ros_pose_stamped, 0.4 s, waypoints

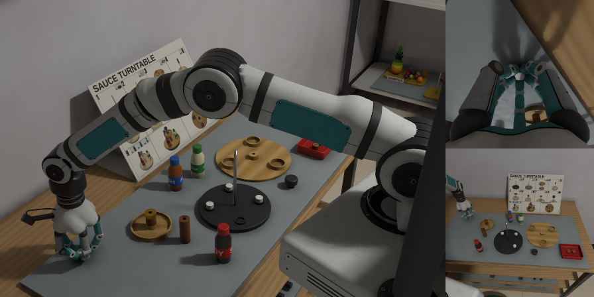R 646 345 30, 0 0 -100, 13 -99 0, 14, tips 0 -15 146, 15 -5 146, 9 12 146, -9 12 146, -14 -5 146. Base. Camera -256 758 931, 60 -58 -55, -70 -72 0
pose: {position: {x: 0.6462, y: 0.3445, z: 0.0297}, orientation: {x: 0.998, y: 0.063, z: 0.001, w: 0.001}}
gripper: {position: 0.0143}
thumb: {thumb_x: 0.0000, thumb_y: -0.0155, thumb_z: 0.1456}
index: {index_x: 0.0151, index_y: -0.0053, index_z: 0.1464}
middle: {middle_x: 0.0092, middle_y: 0.0124, middle_z: 0.1460}
ring: {ring_x: -0.0086, ring_y: 0.0119, ring_z: 0.1460}
little: {little_x: -0.0139, little_y: -0.0046, little_z: 0.1462}
base: {forward: 0.0000, left: 0.0000, turn_left: 0.000}

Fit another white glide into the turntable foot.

pose: {position: {x: 0.6439, y: 0.3392, z: 0.0403}, orientation: {x: 0.998, y: 0.063, z: 0.001, w: 0.001}}
gripper: {position: 0.0000}
thumb: {thumb_x: 0.0000, thumb_y: -0.0058, thumb_z: 0.1403}
index: {index_x: 0.0000, index_y: -0.0004, index_z: 0.1374}
middle: {middle_x: 0.0006, middle_y: 0.0006, middle_z: 0.1374}
ring: {ring_x: 0.0002, ring_y: 0.0000, ring_z: 0.1374}
little: {little_x: 0.0007, little_y: 0.0002, little_z: 0.1368}
base: {forward: -0.0001, left: -0.0002, turn_left: 0.000}
